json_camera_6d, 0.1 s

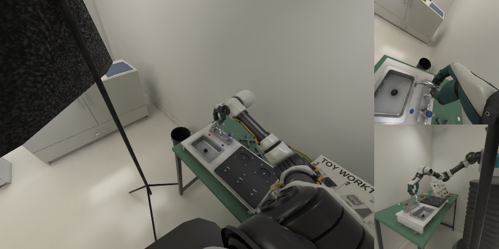R 174 -20 803, 1 72 69, -44 -62 65, 11, tips 15 33 124, 23 59 125, 8 59 125, -10 41 57, -21 40 52. Base. Head -30 44. Camera 1569, 0 -72 -70
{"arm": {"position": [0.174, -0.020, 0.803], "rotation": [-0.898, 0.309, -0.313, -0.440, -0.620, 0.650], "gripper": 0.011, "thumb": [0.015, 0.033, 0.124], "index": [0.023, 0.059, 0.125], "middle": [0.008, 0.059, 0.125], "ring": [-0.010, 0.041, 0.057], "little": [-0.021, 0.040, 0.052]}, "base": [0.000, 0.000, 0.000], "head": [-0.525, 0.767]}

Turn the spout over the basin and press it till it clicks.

{"arm": {"position": [0.172, -0.024, 0.798], "rotation": [-0.897, 0.311, -0.312, -0.441, -0.625, 0.645], "gripper": 0.000, "thumb": [0.019, 0.065, 0.108], "index": [0.020, 0.040, 0.117], "middle": [0.005, 0.043, 0.116], "ring": [-0.010, 0.042, 0.056], "little": [-0.021, 0.041, 0.051]}, "base": [0.000, 0.000, 0.000], "head": [-0.523, 0.767]}
